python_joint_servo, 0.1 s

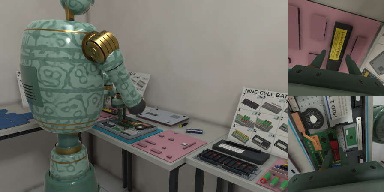R joints 34 7 -61 99 81 -136 27, 343 -6 58, 0 -1 -100, -100 1 0, 21. L joints 65 47 -87 87 94 -83 -23, 469 290 51, 0 0 -100, 100 0 0, 63. Torso joints 398. Base. Camera -538 -1045 506, 70 68 -22, 70 -71 1
right.servo_j([0.588, 0.130, -1.068, 1.732, 1.407, -2.367, 0.476])
right.gripper.move(0.021)
left.servo_j([1.134, 0.824, -1.520, 1.517, 1.648, -1.455, -0.406])
left.gripper.move(0.063)
torso.move(0.398)
base.move(0.000, 0.000, 0.000)

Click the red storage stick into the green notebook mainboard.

right.servo_j([0.582, 0.069, -1.068, 1.648, 1.328, -2.300, 0.421])
right.gripper.move(0.000)
